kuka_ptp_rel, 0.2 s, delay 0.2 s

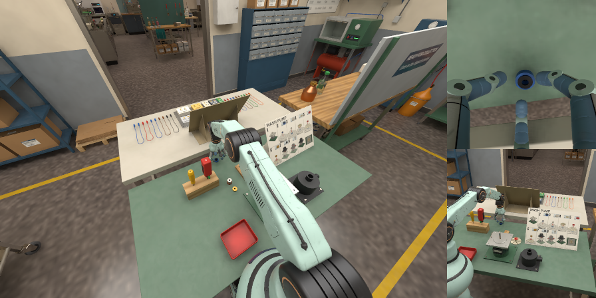R joints -2 71 47 -1 58 -58, 676 22 38, 0 -1 -100, 49 87 -1, 46, tips 0 -31 146, 27 15 146, -26 15 146. Torso joints 316. Base. Camera 45 185 790, 66 -22 -72, -31 -95 0

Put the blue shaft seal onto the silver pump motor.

PTP_REL {A1 -0.37, A2 1.76, A3 -1.85, A4 -0.05, A5 0.10, A6 0.39}
GRIP(46.0)
